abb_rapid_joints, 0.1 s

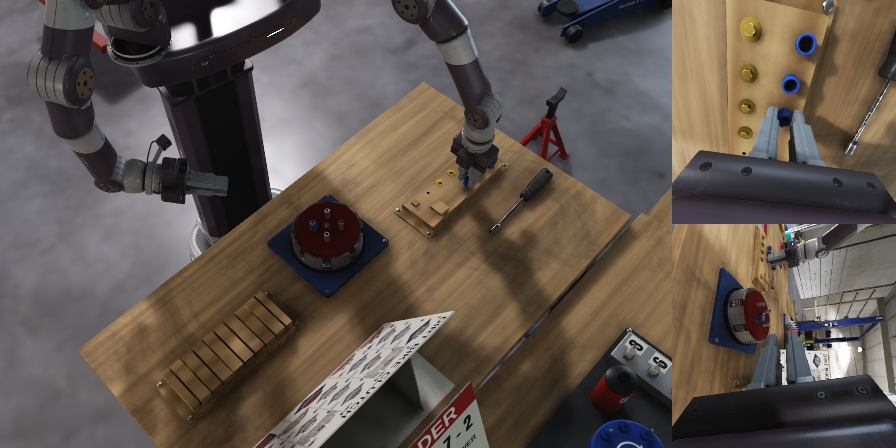R joints 53 43 80 67 -106 -76 81, 315 -178 1039, 56 81 -19, 12 15 98, 12. L joints 19 77 22 48 0 34 -98, 517 343 898, -1 0 -100, 98 19 -1, 18. Torso joints 930. Base. Camera 1194 -457 2173, -48 30 -82, 56 83 -2
T_ROB_R: MoveAbsJ [52.7,42.6,79.9,67.0,-105.8,-76.0,81.3], vmax, fine, tool0;
T_ROB_R: g_MoveTo 12.2;
T_ROB_L: MoveAbsJ [18.7,76.9,22.2,47.7,0.1,33.6,-98.0], vmax, fine, tool0;
T_ROB_L: g_MoveTo 17.9;
Set_torso [930.1];
Set_base [0.0,0.0,0.0];

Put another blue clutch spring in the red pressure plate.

T_ROB_R: MoveAbsJ [52.7,42.6,79.9,67.0,-105.9,-76.0,81.3], vmax, fine, tool0;
T_ROB_L: MoveAbsJ [18.8,75.4,22.7,48.8,0.2,33.5,-98.2], vmax, fine, tool0;
T_ROB_L: g_MoveTo 0.0;
Set_base [0.1,0.0,0.0];
